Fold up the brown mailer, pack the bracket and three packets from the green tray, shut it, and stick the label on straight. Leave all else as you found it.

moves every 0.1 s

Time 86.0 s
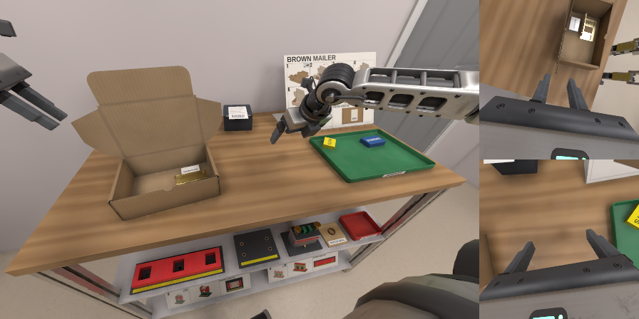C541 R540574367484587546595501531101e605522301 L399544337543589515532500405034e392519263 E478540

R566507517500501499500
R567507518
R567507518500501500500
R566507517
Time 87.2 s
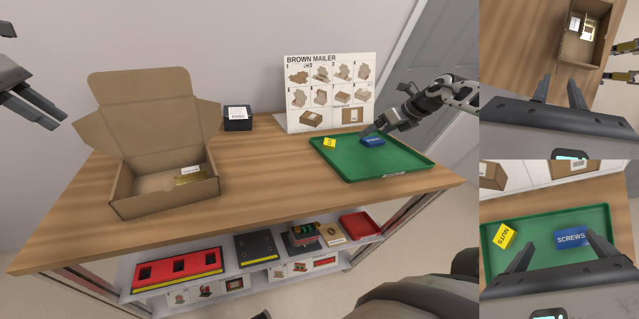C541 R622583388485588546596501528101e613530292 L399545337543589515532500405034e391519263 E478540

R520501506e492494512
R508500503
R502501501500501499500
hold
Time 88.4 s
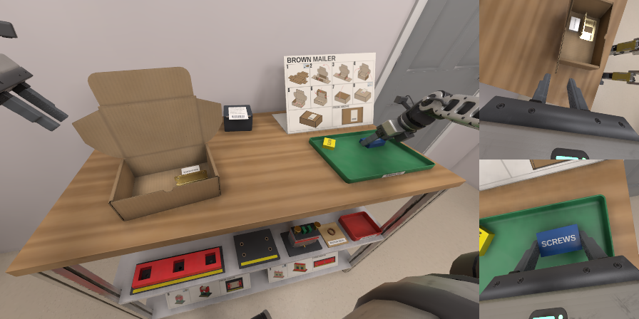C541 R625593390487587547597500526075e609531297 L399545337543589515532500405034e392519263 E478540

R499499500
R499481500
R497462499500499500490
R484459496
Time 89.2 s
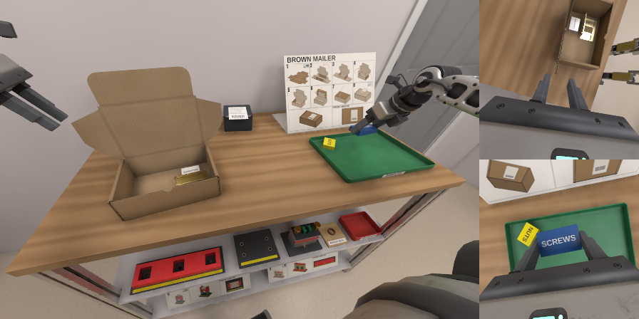C541 R602576384487587547596499527075e615531287 L399545337543589515532500405034e392519263 E478540

R434496483500498501500
R435496482
R435496483
R434496483
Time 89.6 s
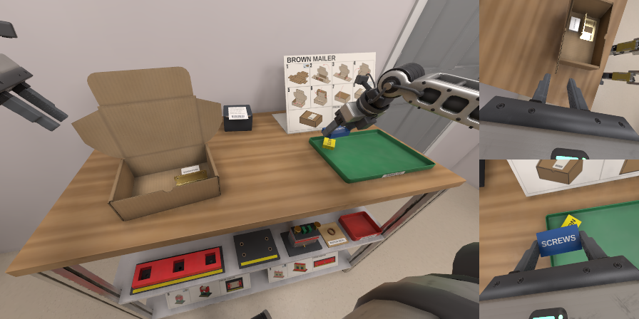C541 R574574376486587547596500528075e615532286 L399545337543589515532500405034e392519263 E478540

R434496483499498500500
R435495483
R435495483500499501500e483484525
R435495483500499501500e479480528
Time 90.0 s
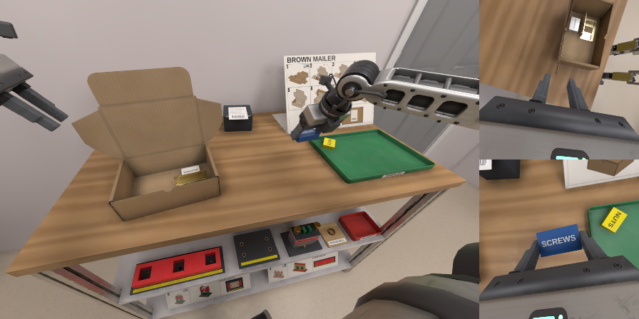C541 R546573369486588546595500530075e610527295 L399545337543589515532500405034e391519262 E478540

R435494483e474480531
R436496483500499500500e467479533
R436496483
R435495483500499501500
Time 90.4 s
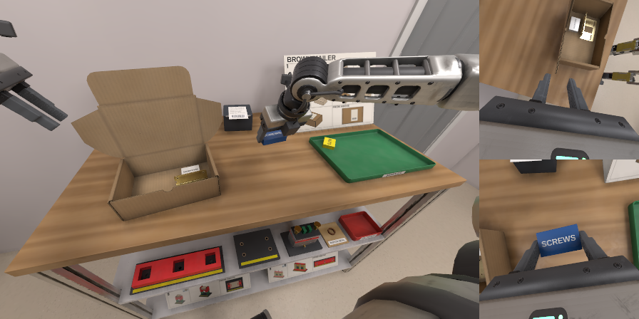C541 R519570362485587546595500531075e596517309 L399545337543589515532500405034e392519263 E478540

R435496483
R436498483500499500500e446483527
R436499483500499500500e441485523
R435499483e439488518
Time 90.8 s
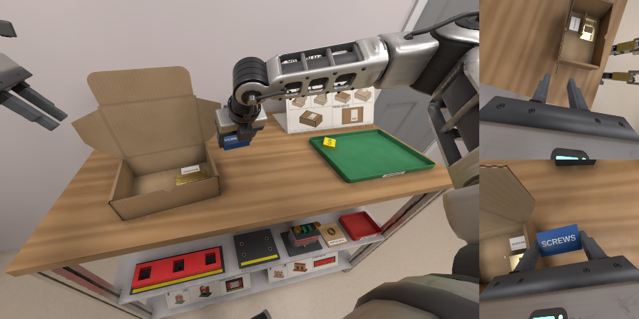C541 R491569355485588546595500532075e573510321 L399545337543589515532500405034e392519263 E478540

R435500482e438492513
R436501482e437495508
R436501483e437499503
R436501483e436501497
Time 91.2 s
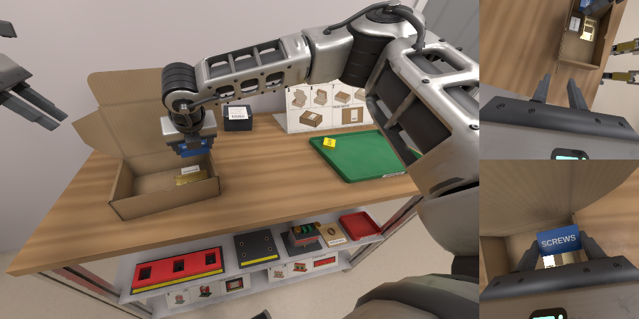C541 R463570347485588546595500532075e546508325 L399545337543589515532500405034e392519263 E478540

R435501482e437503491
R435500482
R440500484
R463500490
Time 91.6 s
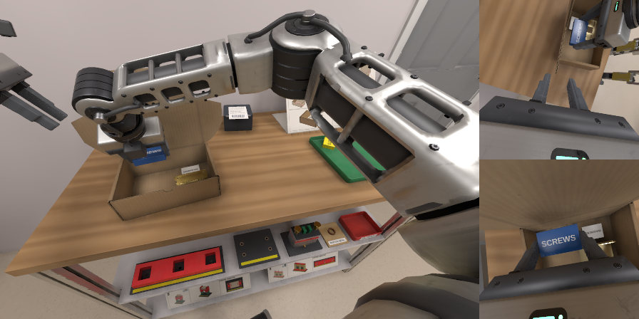C541 R439570340485588545595500532075e519510319 L399545337543589515532500405034e392519263 E478540

R488500497
hold
hold
hold
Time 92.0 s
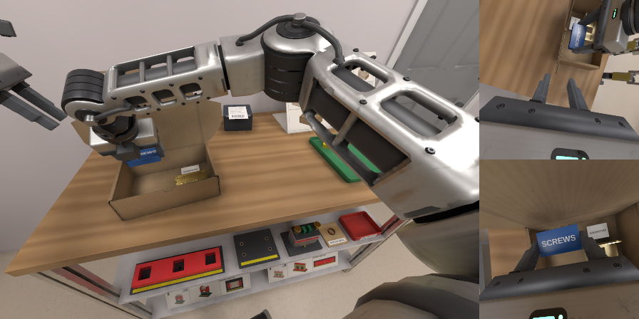C541 R436570340484587546595500532075e516511318 L399545337543589515532500405034e392519263 E478540

hold
R501499501
hold
R500499501
hold
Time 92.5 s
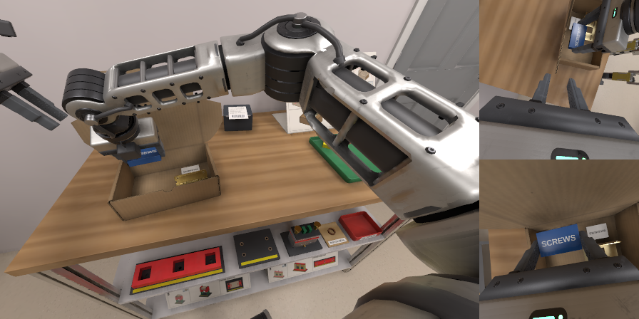C541 R436570340484587546595500532075e516511318 L399545337543589515532500405034e392519263 E478540

hold
hold
R500519500
R500537500
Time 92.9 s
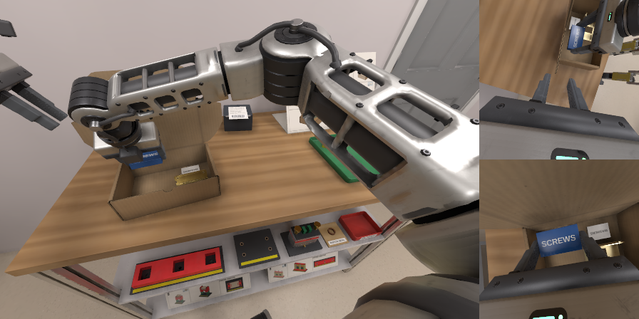C541 R436576340485588546595500532075e515512319 L399544337543589515532500405034e392519263 E478540

R500544500
R500538500
R501530500
R500522500500500500512
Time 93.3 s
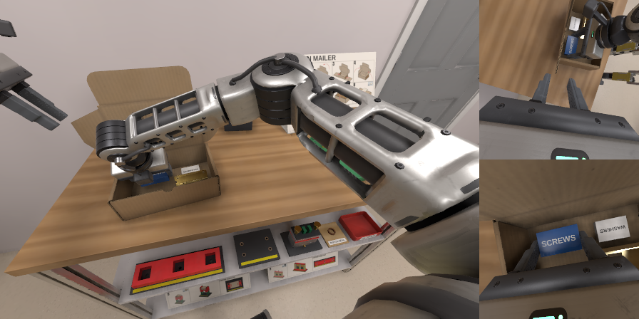C541 R436591340484587546595500532080e514521320 L399545337543589515532500405034e392519263 E478540

R500512499
hold
R500500500
hold
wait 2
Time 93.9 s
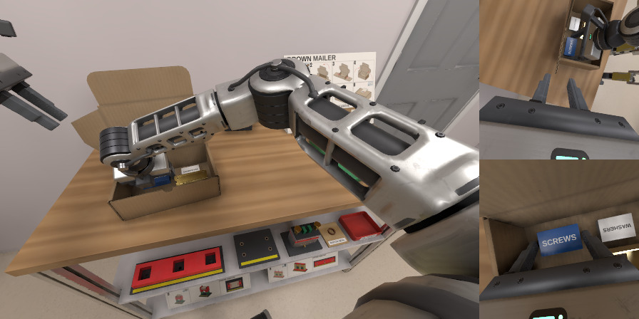C541 R436593340484588546595500532087e513523320 L399545337543589515532500405034e392519263 E478540

R500471500
R502445501
R513443503500501500500e518466501
R527459507499502500500
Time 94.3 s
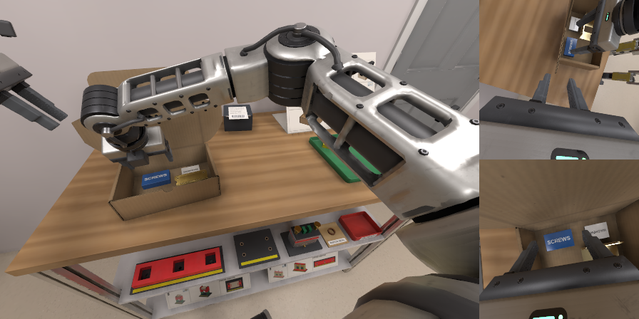C541 R440574341485587546595500531087e517513320 L399545337543589515532500405034e392519263 E478540

R545478513499503500500
R559493516498504500500
R566500518498504500500
R567501518499504500500
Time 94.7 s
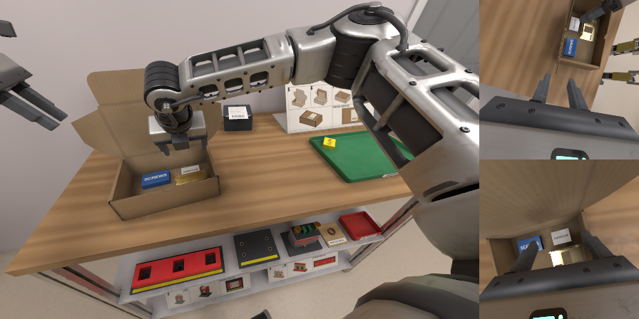C541 R461570347486588545596501527087e540509325 L399545337543589515532500405034e392519263 E478540

R567502518499505500500e562498500
R567502518498505499500
R567501518498505499500
R567502518498505499480
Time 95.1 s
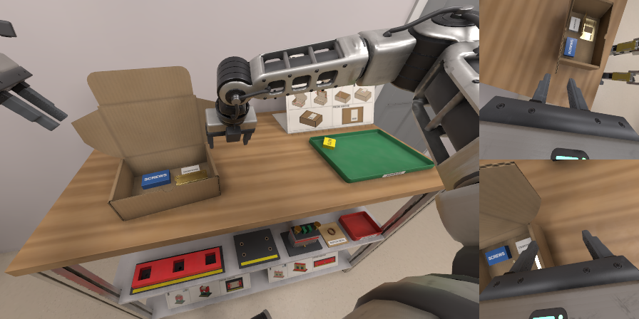C541 R493570355490589544598502520087e567509323 L399545337543589515532500405034e392519263 E478540

R566504520498507500500
R565506521497510500500e547511481
R565508522496513500500e540510480
R565509523495515500500e534512481
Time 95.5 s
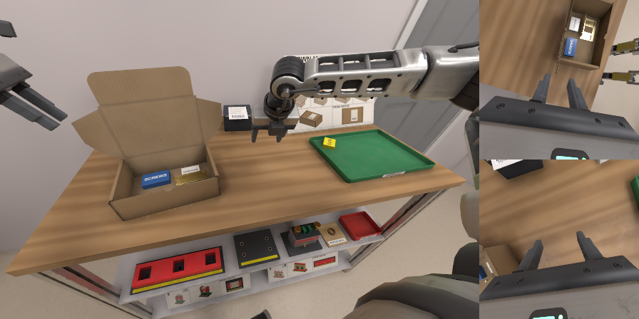C541 R521573364496591541600503504067e588515315 L399545337543589515532500405034e392519263 E478540

R565510524495515500500e527513483
R564511524495515500500
R563510523495515500500
R564510523495516499500
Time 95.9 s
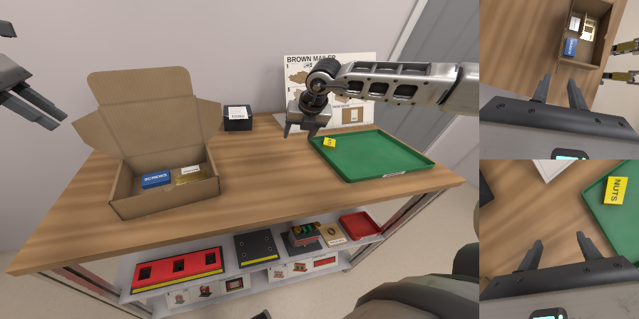C541 R549577375503594533598503481067e599520308 L399545337543589515532500405034e392519263 E478540

R564510523496516499500
R563510523496515500500
R558508521496514500500e502502498
R551507518496512500500e498500502
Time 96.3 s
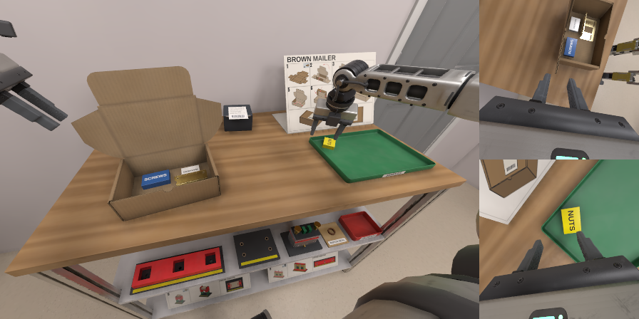C541 R575581384510596525592501460067e602523305 L399545337543589515532500405034e392519263 E478540

R535504513498508500500e497499503
R520503507499505499500
R507501504
hold
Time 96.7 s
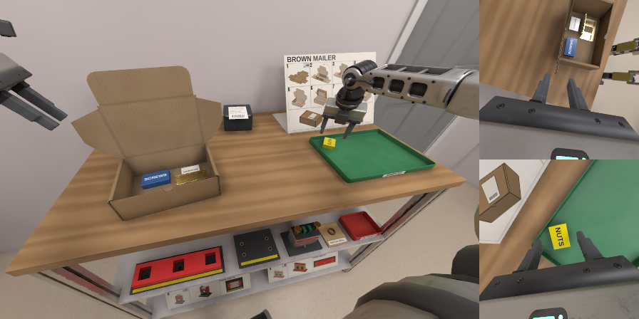C541 R583582387512597523589500455067e601523306 L399544337543589515532500405034e392519263 E478540

hold
hold
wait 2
R500500499
hold
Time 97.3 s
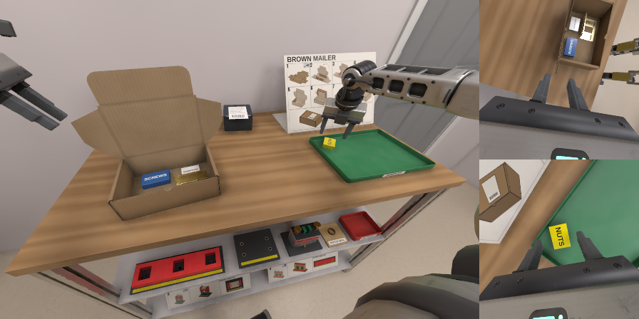C541 R583582386512597523589500455067e601523306 L399544337543589515532500405034e392519263 E478540

hold
hold
R498512498500500500489
R497524497500499500500
R498527498
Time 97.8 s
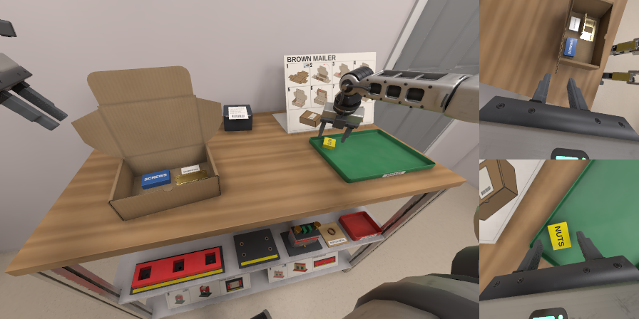C541 R582586386512597523589500455067e601524306 L399544337543589515532500405034e392519263 E478540

R499522499
R500512499500500501477
R500504500
hold
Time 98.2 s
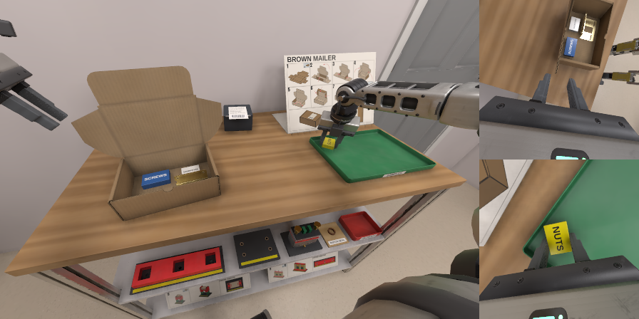C541 R582593386511597523589500455039e601526307 L399544337543589515532500405034e392519263 E478540

R500498500
R500480500
R498461499500499500490
R485459492500496500500
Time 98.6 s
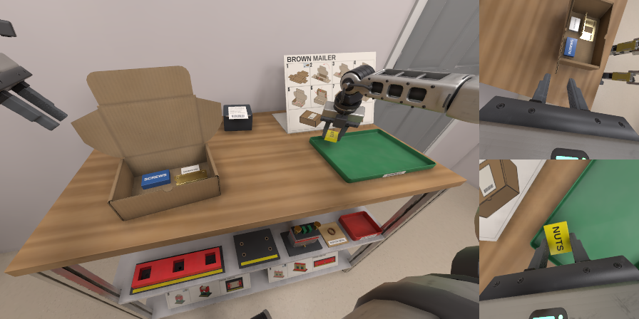C541 R581583385511597523590501457039e602524306 L399544337543589515532500405034e392519263 E478540

R471470485500491500500
R456482478500486500500
R445489472500483500500e500493499
R440493469500482500500
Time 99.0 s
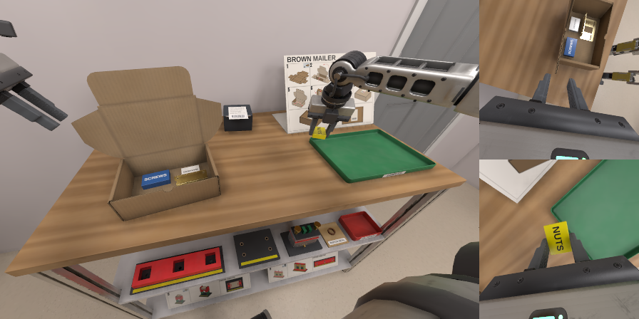C541 R561576375506596526597500476039e603522304 L399545337543589515532500405034e392519263 E478540

R439493469499481500500
R440494468499481500500
R440494468500482500500e485489512
R440494468500482501500e480485514
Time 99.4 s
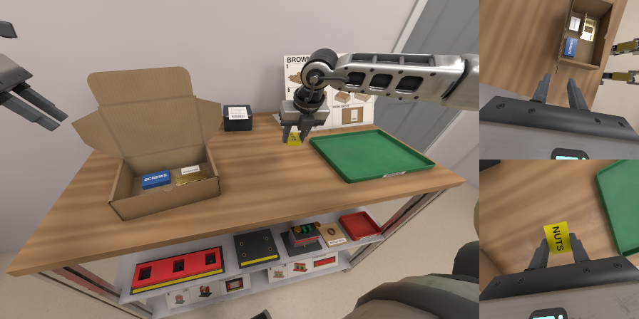C541 R535573361499596527600500504039e598518308 L399545337543589515532500405034e391519263 E478540

R439493469499481501500e475486517
R439494469499481500500e470487519
R439495470500483500500e465487520
R439496472500488501500e458486520
